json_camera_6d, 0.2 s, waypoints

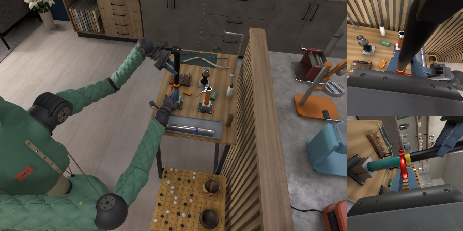R 9 -124 1228, 39 -72 57, 0 -62 -78, 15. L 15 -246 1185, 78 55 30, -30 75 -59, 31. Camera 1051, 0 -62 -78
{"right": {"position": [0.009, -0.124, 1.228], "rotation": [-0.922, -0.303, 0.239, 0.001, -0.621, -0.784], "gripper": 0.015}, "left": {"position": [0.015, -0.246, 1.185], "rotation": [0.550, -0.372, -0.748, -0.303, 0.746, -0.593], "gripper": 0.031}}

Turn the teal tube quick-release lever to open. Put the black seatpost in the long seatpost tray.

{"right": {"position": [-0.011, -0.123, 1.227], "rotation": [-0.926, -0.296, 0.233, 0.000, -0.619, -0.785], "gripper": 0.000}, "left": {"position": [0.015, -0.247, 1.186], "rotation": [0.550, -0.382, -0.743, -0.288, 0.748, -0.598], "gripper": 0.000}}
